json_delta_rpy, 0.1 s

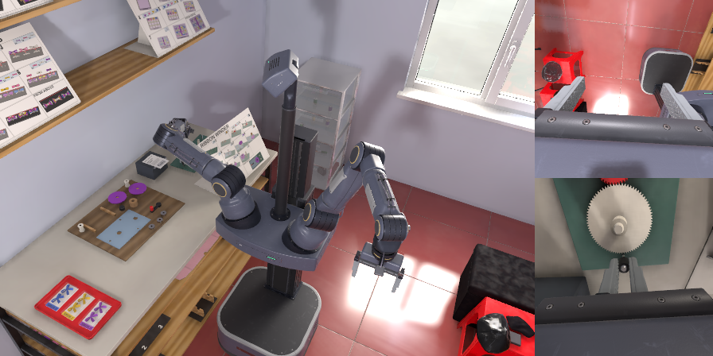R -233 -653 46, 0 0 -100, -6 100 0, 14. L 341 463 408, 0 0 -100, 0 -100 0, 110. Base. Camera 1201 487 1441, -70 -32 -64, -44 90 4

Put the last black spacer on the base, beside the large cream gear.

{"right": {"position": {"x": -0.2, "y": 0.1, "z": -4.3}, "rotation": {"roll": 0.1, "pitch": 0.0, "yaw": 0.0}, "grip": 0.22}}
